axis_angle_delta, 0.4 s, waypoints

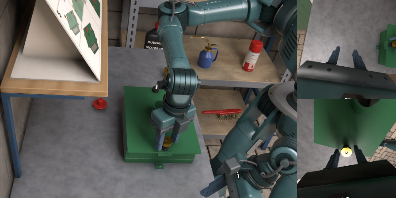R 496 -83 119, 0 0 -100, -100 -3 0, 45. L 540 131 154, 45 -29 -85, -53 -85 0, 40. Base. Camera 974 374 819, -49 -58 -65, -83 55 14

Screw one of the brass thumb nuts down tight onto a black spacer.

right position: 0.0 0.0 0.0; rotation: 0.00 0.00 1.00 49.1
left position: 0.0 0.0 0.0
